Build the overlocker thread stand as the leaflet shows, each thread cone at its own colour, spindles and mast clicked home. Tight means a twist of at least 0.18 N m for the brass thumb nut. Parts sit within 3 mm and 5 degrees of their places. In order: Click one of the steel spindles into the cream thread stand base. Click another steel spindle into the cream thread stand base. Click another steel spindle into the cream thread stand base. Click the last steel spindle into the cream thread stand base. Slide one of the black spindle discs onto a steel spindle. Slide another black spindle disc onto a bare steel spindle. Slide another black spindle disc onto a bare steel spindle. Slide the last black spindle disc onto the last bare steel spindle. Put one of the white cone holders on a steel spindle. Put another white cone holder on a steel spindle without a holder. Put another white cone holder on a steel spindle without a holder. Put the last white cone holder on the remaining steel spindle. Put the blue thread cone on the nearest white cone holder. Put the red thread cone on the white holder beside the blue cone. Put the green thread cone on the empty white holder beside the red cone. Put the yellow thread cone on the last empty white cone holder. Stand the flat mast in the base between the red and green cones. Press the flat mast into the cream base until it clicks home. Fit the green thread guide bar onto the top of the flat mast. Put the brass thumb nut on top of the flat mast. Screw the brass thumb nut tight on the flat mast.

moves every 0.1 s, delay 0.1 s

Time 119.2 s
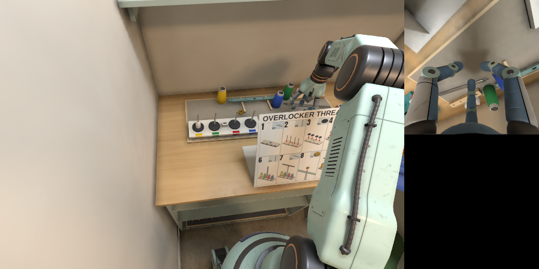C554 R616650396499600500453499588038t500473647i523513646m476513647e583560322

R525513503500504499500
R518510502500503500500
R512506502
R505502501
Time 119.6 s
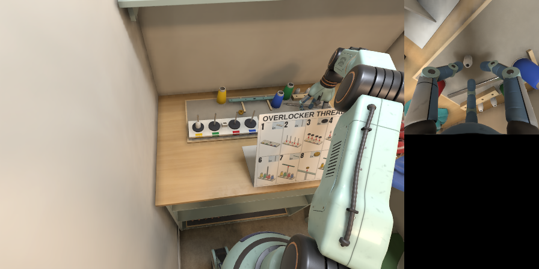C554 R627656397500600500458500591038t500473647i523513646m476513647e588568324

hold
R500500500
hold
hold
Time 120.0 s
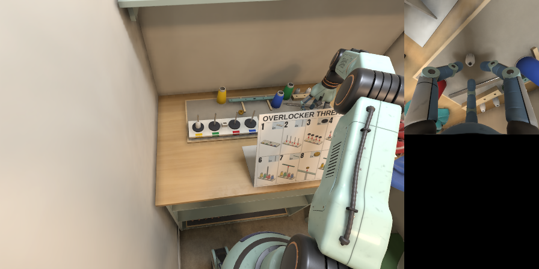C554 R627656397500600500458500591038t500473647i523513646m476513647e589568324

R500505498
R500510497
R501515497500501499500
R501519497
